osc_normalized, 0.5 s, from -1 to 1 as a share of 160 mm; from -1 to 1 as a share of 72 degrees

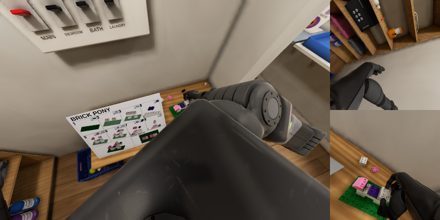R 214 -425 799, 8 15 -99, 93 -36 2, 16, tips 17 25 107, 19 67 108, 7 45 63, -10 43 55, -22 42 51. L 533 356 1128, 97 -21 14, -25 -88 40, 96, tips 15 12 123, 21 -106 124, 4 -106 125, -13 -107 122, -28 -104 102. Base. Head -44 62. Camera 37 -45 1437, 34 -33 -88, -69 -72 0

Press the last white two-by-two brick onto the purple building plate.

[0.003, 0.002, -0.038, 0.000, 0.000, 0.000, 0.99, 0.000, 0.000, 0.000, 0.000, 0.000, 0.000, 0.000, 0.000, 0.000, 0.000, 0.000, 0.000, 0.000, 0.000, 0.000, 0.000, 0.000, 0.000, 0.000, 0.000, 0.000, -1.00, 0.000, 0.000, 0.000, 0.000, 0.000, 0.000, 0.000, 0.000, 0.000, 0.000, 0.000, 0.000, 0.000, 0.000, 0.000, 0.000, 0.000, 0.000, 0.000, 0.000]
